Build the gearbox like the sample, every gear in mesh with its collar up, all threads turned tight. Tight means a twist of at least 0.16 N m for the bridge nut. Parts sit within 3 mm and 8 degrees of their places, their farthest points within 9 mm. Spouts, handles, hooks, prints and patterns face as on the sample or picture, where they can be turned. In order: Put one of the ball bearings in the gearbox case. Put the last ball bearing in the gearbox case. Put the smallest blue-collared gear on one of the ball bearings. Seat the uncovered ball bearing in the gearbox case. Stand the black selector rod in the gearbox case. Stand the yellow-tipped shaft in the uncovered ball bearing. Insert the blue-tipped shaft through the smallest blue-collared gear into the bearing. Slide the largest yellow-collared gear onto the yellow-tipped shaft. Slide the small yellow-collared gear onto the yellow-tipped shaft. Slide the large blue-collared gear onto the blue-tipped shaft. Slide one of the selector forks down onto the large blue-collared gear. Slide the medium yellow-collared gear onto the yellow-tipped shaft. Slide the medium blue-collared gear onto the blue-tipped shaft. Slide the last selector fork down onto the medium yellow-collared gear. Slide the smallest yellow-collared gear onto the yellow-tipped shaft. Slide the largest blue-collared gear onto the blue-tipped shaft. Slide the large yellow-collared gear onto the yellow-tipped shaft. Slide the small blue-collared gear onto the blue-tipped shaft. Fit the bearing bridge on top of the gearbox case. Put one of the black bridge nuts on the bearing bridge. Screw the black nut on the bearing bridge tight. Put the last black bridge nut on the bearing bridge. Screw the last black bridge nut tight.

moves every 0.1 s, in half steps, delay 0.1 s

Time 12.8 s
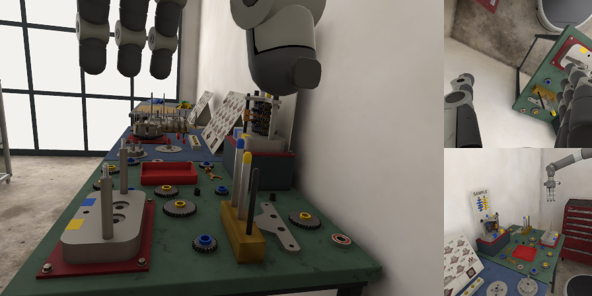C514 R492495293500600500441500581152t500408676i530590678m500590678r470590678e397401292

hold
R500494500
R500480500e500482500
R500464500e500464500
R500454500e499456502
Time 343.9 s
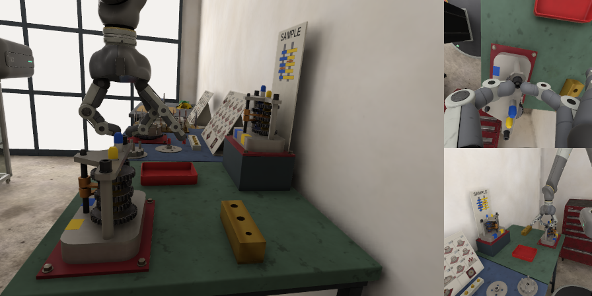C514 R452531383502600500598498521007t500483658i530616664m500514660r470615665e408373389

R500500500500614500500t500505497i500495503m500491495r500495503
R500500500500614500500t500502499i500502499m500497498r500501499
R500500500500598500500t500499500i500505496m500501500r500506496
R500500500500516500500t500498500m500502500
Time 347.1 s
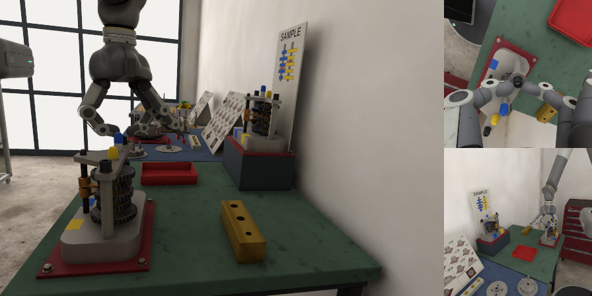C514 R452531383501600501573498568012t500481657i530620661m500517661r470619662e407373385

R500500500500402500500m500495500
R500500500500486500500t500500499m500498499
R500500500500574500500t500502498i500502498m500494496r500499501
R500500502500610500500t500504496i500498502m500489493r500494505
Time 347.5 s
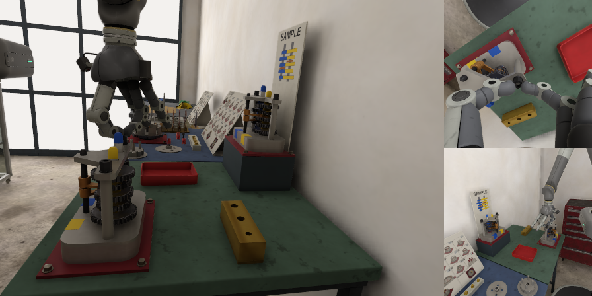C514 R452532383501600501544498590008t500483658i530620661m500515661r470624658e407374381

R500500500500616500500t500506496i500495504m500489493r500490508
R500500498500616500500t500507496i500493505m500489494r500491507
R500500498500616500500i500493505r500492506e501500540
R500500498500616500500i500493505r500492505
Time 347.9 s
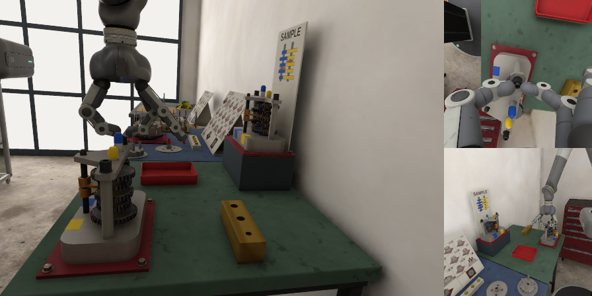C514 R452532383502600500598498521007t500483658i530613666m500514660r470615665e408374388

R500500500500614500500t500505498m500491496r500495504
R498500500500614500500t500502499i500501500m500497499r500501499
R498500500500600500500t500499500i500504497m500501500r500505497
R500500500500520500500t500498499m500502499
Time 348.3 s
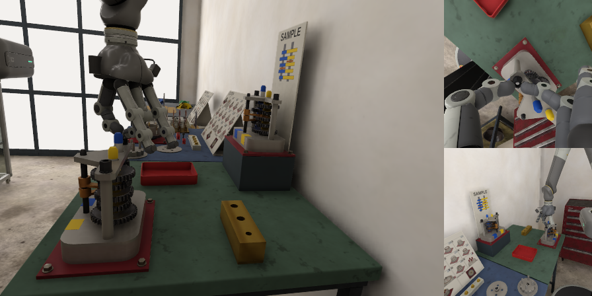C514 R452532383501600499579499438009t500483658i530610669m500515661r470611668e408374396

R500500500500432500500i500503497r500505496
R500500498500396498500i500505496r500504497
R500500500500390498500t500499500m500501500r500505496
R500500502500392500500i500513490
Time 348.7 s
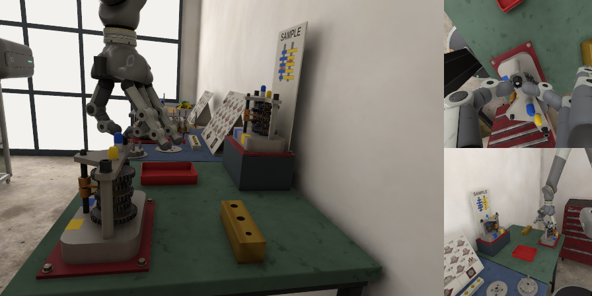C514 R452532383502600500598498481012t500481657i530609669m500516660r470614666e408374394

R500500500500392500500r500505496
R500500500500392500500t500500501i500510492r500505496
R500500500500394500500t500504501i500508493m500496500r500508493
R500500500500394500500t500505500m500495500
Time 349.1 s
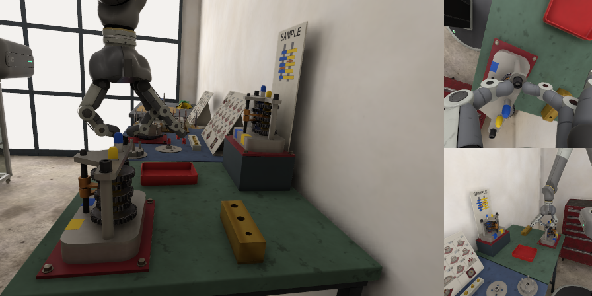C514 R452532384502600501580498560012t500481658i530621661m500516660r470619662e408374386

R500500500500400500500t500505500
R500498500500438500500t500500499i500501499m500499499
Rt500503498i500499501m500495497r500502498
Rt500505496i500495504m500490494r500498502
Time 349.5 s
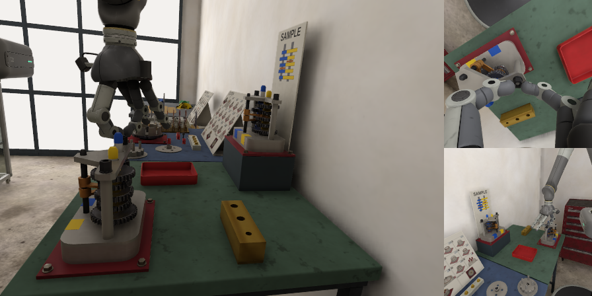C514 R452532383501600502533498594009t500483659i530625657m500515661r470622660e408374381

R500500500t500508495i500492506m500488493r500493505
R500500500500508500500i500492506r500491507
R500500500500546500500i500492506m500487493r500492506
R500500500500588500500i500492506r500492505
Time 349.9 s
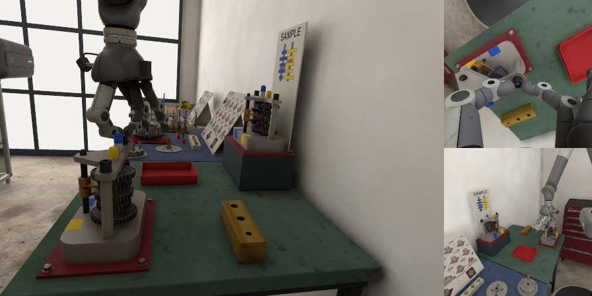C514 R452532383501600502540498592009t500482658i530617663m500515660r470615665e408374381

R500500500500606500500i500492505r500492505
R500500500500608500500i500492505r500492505
R500500500500608500500t500507496i500492505r500492505
R500500500500608500500i500492505r500492504
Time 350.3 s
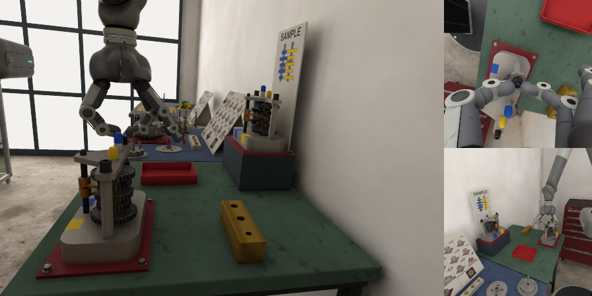C514 R452532383502600501594498535008t500483658i530607670m500514661r470606671e408374387

R500500500500608500500i500492505r500495503
R500500498500608500500t500506497i500495503m500490495r500498501
R498500498500608500500t500502499i500501499m500497498r500502499
R500500500500592500500t500499500i500505497m500501500r500503498
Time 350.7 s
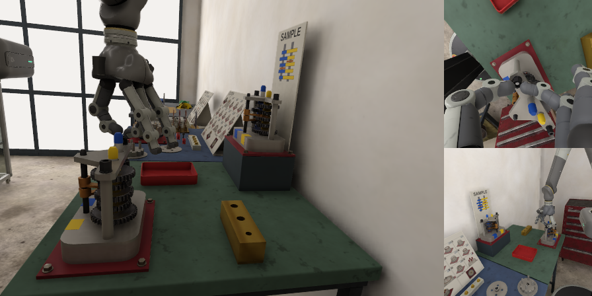C514 R452532383501600499588498453007t500483658i530599675m500513660r470600674e408374394

R500500502500512500500t500497500m500503500
R500500500500426500500m500503500r500502499
R498500498500390500500
R500500500500384500500t500499500i500510494r500510494
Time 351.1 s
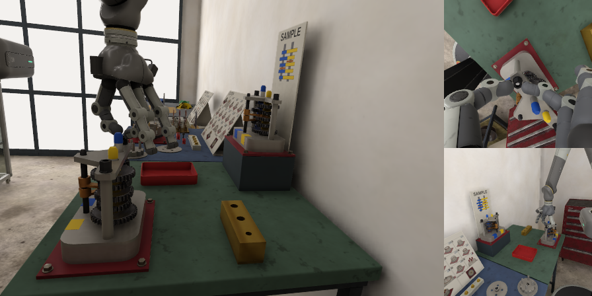C514 R452532383501600499593498463012t500481658i530604672m500517661r470603673e408374395

R500500502500382500500i500515490r500515490
R500498500500384500500t500501499i500515489r500515489
R500498500500386500500i500511491r500513490
R500500500500386500500t500505500i500508493m500495500r500509492
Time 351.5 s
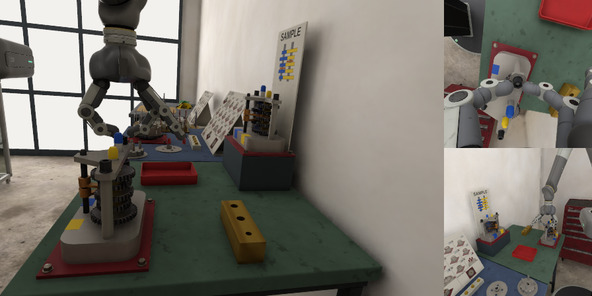C514 R452531383501600501587498550014t500480658i530618662m500517661r470617663e408374387

R500502500500384500500t500505500m500494499r500506495
R500500500500402500500
R500500500502486500500t500500499m500498499
R500500500502572500500t500502497i500498502m500494496r500498502
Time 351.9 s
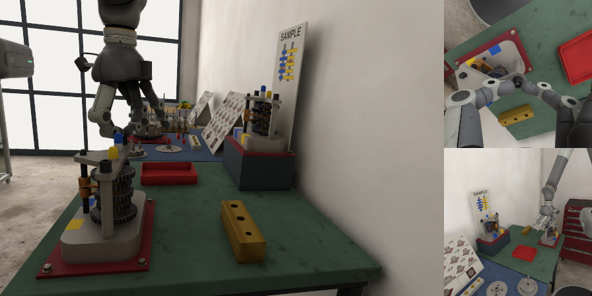C514 R452532383501600502530498595009t500483659i530624657m500515661r470625657e408374380

R500500500500610500500t500505496i500494505m500490494r500493506
R500500500500618500500t500507496i500493506m500487493r500493506
R500500500500616500500i500492506r500492506e503500543
R500500498500616500500i500492506r500492506
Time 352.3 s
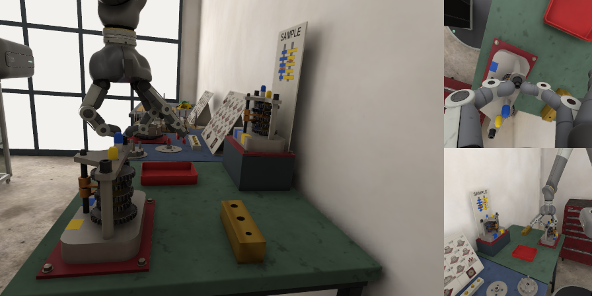C514 R452532383502600501591498542008t500483658i530619662m500514660r470619662e408374385

R500500500500616500500t500507496i500492506r500492506
R498500500500614500500t500506497i500495503m500490495r500495503
R498500500500614500500t500502499i500501499m500497498r500501499
R500500500500600500500t500499500i500505496m500501500r500505496
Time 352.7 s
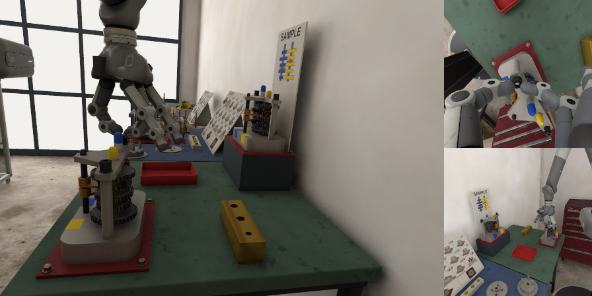C514 R452532383502600499590498456007t500483658i530611668m500513661r470610668e408374394

R500500500500518500500t500497500m500503500
R500500500500432500500t500497500
R498500498500396500500t500498500i500502499m500503500r500502499
R500500500500392500500i500505497m500501500r500505496
